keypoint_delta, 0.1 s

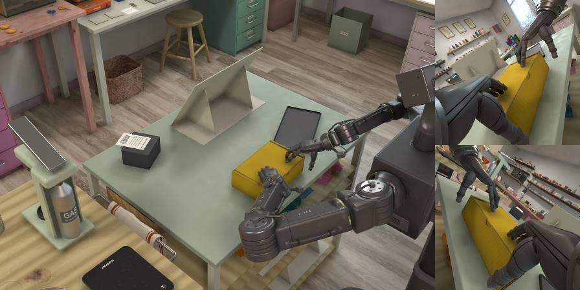R 312 1158 1341, -35 94 -7, -94 -34 9, 80, tips 13 -7 104, 18 86 105, 4 86 105, -10 86 102, -23 85 87. L 203 1157 1227, 6 94 35, 13 34 -93, 81, tips 13 10 103, 18 -89 104, 4 -89 105, -11 -90 102, -24 -87 86. Base. Camera 2027, 1 62 78, 100 -1 0

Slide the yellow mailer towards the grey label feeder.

R461500521496498500504501498t500500501m499499501r500499500l500500500 L462500520501499499499499499t500500500i499500500m500500500r500500500l500499500 B500500500
